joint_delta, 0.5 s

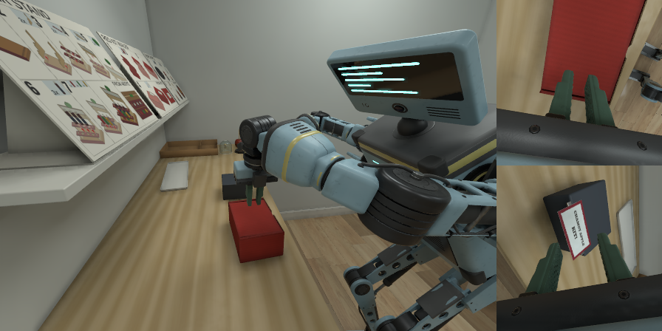R joints 147 75 -108 136 -128 65 -22, 529 -312 138, 77 2 -64, 64 3 77, 43. L joints 133 14 -82 70 -81 93 -25, 603 36 162, 4 -17 -98, -99 -14 -2, 16. Torso joints 303. Base. Camera 663 584 478, -8 -93 -35, -100 9 -1

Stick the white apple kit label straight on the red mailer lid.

R437523481403464391434500 B500500500
